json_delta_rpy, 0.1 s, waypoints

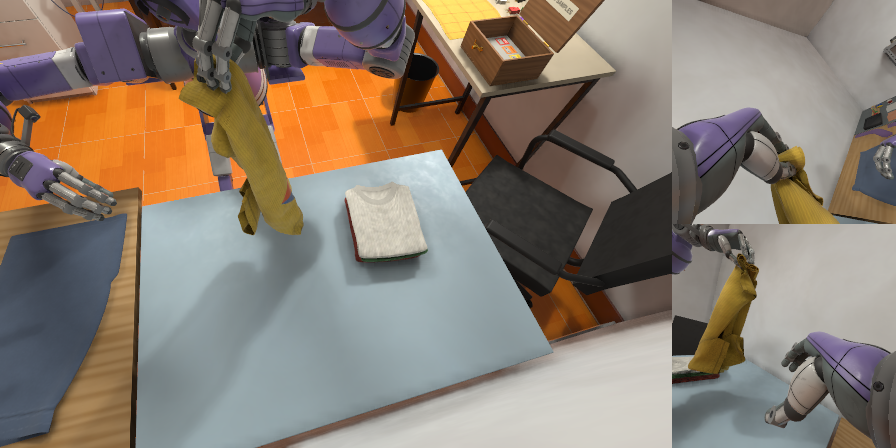R 490 -211 249, 24 63 -74, 73 38 57, 68, tips 15 5 124, 21 88 125, 4 89 125, -12 89 122. L 534 55 501, 42 -56 -71, -43 57 -70, 4, tips 16 -33 125, 21 -52 126, 3 -52 126, -12 -47 122. Base. Camera 908 109 758, -46 15 -88, 25 97 4

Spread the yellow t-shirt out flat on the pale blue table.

{"right": {"position": {"x": 2.6, "y": 6.4, "z": -5.2}, "rotation": {"roll": 5.2, "pitch": 5.3, "yaw": -2.6}, "grip": 0.67, "thumb": {"thumb_x": 0.0, "thumb_y": 1.0, "thumb_z": 0.0}, "index": {"index_x": 0.0, "index_y": -1.0, "index_z": 0.0}, "middle": {"middle_x": 0.0, "middle_y": -1.0, "middle_z": 0.0}, "ring": {"ring_x": 0.0, "ring_y": -0.2, "ring_z": 0.0}}, "left": {"position": {"x": 1.1, "y": 4.2, "z": -0.3}, "rotation": {"roll": 0.5, "pitch": 0.3, "yaw": -6.5}, "grip": 0.00, "thumb": {"thumb_x": 0.0, "thumb_y": -15.0, "thumb_z": -4.4}, "index": {"index_x": -0.8, "index_y": 9.6, "index_z": -3.7}, "middle": {"middle_x": 0.6, "middle_y": 3.9, "middle_z": -2.2}, "ring": {"ring_x": -0.4, "ring_y": 0.5, "ring_z": 0.0}}, "base": {"forward": -0.1, "left": 0.2, "turn_left": 0.0}}
